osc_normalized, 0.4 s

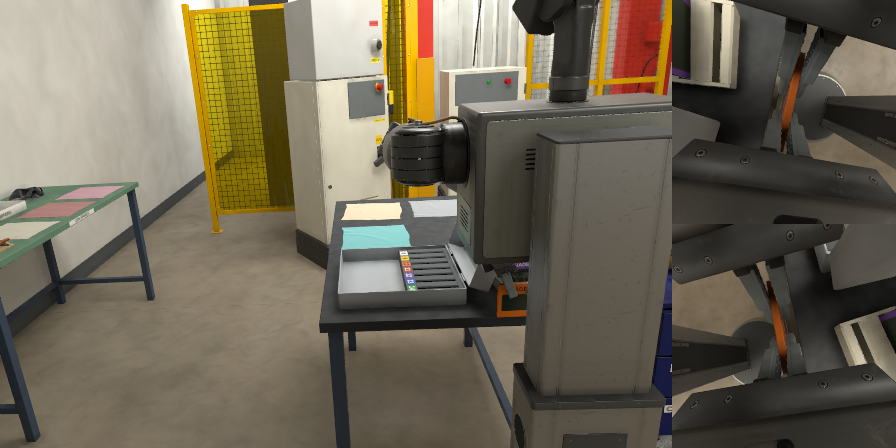R 282 -34 83, -1 57 -82, 100 1 0, 9. L 282 13 83, 0 -34 -94, -100 -1 0, 9. Base. Camera -895 367 662, 95 6 -31, 4 -100 -6

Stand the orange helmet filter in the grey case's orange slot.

[0.002, 0.000, -0.003, -0.004, 0.002, 0.003, 0.50, 0.000, 0.000, 0.000, 0.000, 0.000, 0.000, 0.90, 0.000, 0.000, 0.000]
